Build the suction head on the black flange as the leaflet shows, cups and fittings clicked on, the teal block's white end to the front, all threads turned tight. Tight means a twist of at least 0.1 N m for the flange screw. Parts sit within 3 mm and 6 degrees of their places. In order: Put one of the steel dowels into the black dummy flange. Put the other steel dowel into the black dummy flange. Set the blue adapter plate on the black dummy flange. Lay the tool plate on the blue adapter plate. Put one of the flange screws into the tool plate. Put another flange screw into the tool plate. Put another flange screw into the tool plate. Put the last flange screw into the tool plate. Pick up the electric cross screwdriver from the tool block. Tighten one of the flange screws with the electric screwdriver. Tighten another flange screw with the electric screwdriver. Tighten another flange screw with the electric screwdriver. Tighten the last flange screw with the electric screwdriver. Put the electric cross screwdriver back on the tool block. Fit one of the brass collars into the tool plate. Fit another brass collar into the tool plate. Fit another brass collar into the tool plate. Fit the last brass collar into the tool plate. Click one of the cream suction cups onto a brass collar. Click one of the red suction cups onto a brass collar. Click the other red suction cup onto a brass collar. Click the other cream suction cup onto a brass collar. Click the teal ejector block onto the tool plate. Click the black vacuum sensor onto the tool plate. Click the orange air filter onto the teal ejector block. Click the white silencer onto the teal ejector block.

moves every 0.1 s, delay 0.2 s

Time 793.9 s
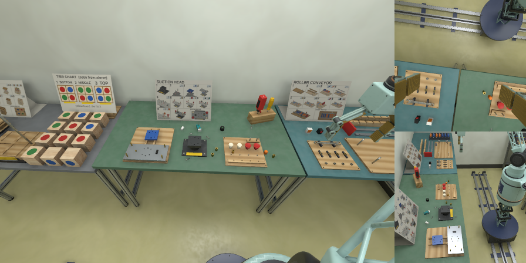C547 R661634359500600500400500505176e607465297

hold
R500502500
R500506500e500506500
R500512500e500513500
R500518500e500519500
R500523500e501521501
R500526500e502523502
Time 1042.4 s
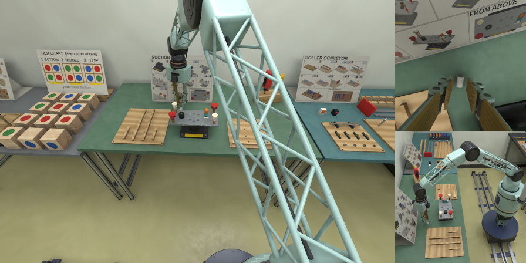C547 R473662460498600497591500458033e508520366

R500514500500501500500
R500516500
R500515501
R500511500
hold
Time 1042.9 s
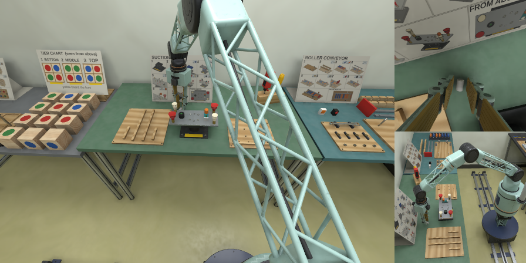C547 R473669460499600496590500457033e508523368

hold
hold
R500500500500500500475
hold
hold
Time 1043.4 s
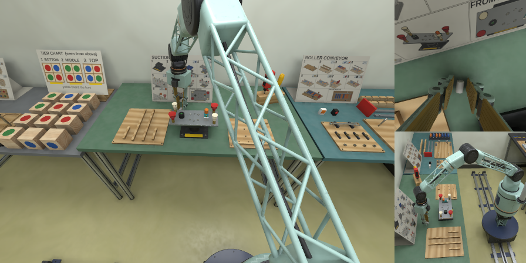C547 R473670460498600496590500457033e508524368

hold
hold
hold
hold
hold
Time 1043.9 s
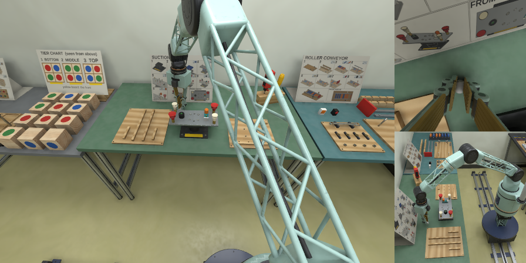C547 R473670460498600496590500457017e508524368

R500494500
R500488500
R500477500
R500469500
R500455499
R500444500
R500437499
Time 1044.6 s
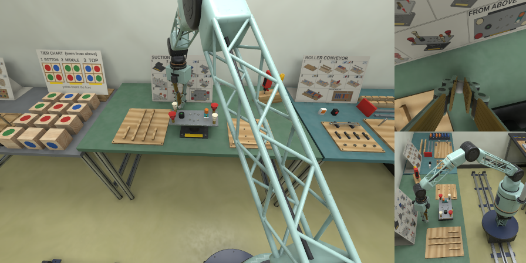C547 R473659460498600497590500457017e509516363

R501436498498501497500
R506443490494505489500
R513454480491509479500
R518472474491512471500
R519486471493512466500
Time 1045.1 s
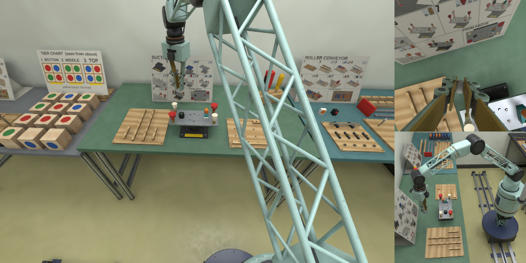C547 R475627457506600494588492453017e508507356

R520496470497510463500
R520498470502508462500
R520497470508506463500
R519499470512503464500
R519499470516499467500
